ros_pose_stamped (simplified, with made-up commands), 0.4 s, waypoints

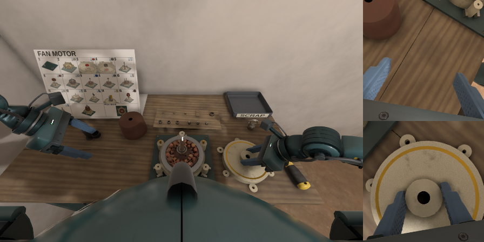R 332 -238 41, 28 37 -88, 80 -60 0, 47. L 335 290 132, 14 -49 -86, -95 -30 2, 88. Base. Head 0 49. Camera 107 0 489, 66 0 -75, 0 -100 0
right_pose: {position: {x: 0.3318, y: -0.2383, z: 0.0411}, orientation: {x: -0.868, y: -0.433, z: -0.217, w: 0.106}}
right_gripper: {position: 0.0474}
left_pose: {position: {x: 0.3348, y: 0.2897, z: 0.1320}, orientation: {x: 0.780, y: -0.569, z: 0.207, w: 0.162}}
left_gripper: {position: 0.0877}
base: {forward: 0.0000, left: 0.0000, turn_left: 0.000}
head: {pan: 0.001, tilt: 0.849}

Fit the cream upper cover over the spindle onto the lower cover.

right_pose: {position: {x: 0.3318, y: -0.2283, z: 0.0911}, orientation: {x: -0.869, y: -0.432, z: -0.214, w: 0.108}}
right_gripper: {position: 0.0374}
left_pose: {position: {x: 0.3345, y: 0.2904, z: 0.1324}, orientation: {x: 0.780, y: -0.569, z: 0.207, w: 0.162}}
base: {forward: -0.0005, left: -0.0002, turn_left: 0.000}
head: {pan: 0.008, tilt: 0.845}
